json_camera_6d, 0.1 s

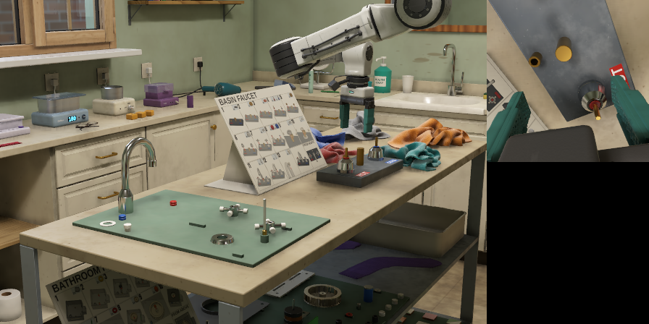R 344 -109 2107, 0 97 24, 62 18 -76, 85. Base. Camera 529, 0 -97 -23
{"arm": {"position": [0.344, -0.109, 2.107], "rotation": [0.784, -0.150, 0.602, 0.621, 0.184, -0.762], "gripper": 0.085}, "base": [0.000, 0.000, 0.000]}

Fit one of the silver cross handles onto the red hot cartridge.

{"arm": {"position": [0.308, -0.095, 2.068], "rotation": [0.744, -0.155, 0.650, 0.668, 0.168, -0.725], "gripper": 0.085}, "base": [0.000, 0.000, 0.000]}
